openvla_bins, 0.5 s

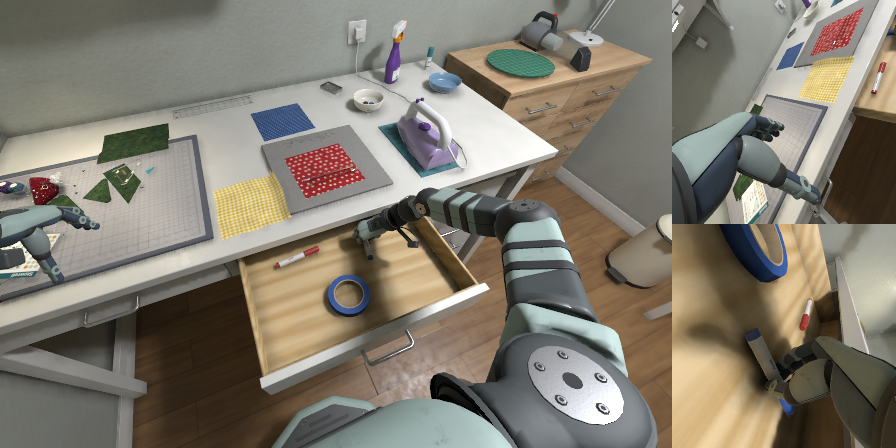R 91 48 873, -7 33 94, -97 18 -14, 11, tips 14 27 104, 17 51 106, 3 50 105, -10 46 102. L -417 41 447, 1 62 79, 3 79 -62, 81, tips 13 10 103, 18 -89 104, 3 -89 105, -11 -90 102. Base. Head -22 52. Camera 734, 0 -61 -79

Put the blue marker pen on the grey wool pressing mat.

130 126 117 128 128 128 0 127 127 128 128 128 128 128 128 128 128 128 128 128 128 128 128 128 128 255 128 128 128 128 128 128 128 128 128 128 128 128 128 128 128 128 128
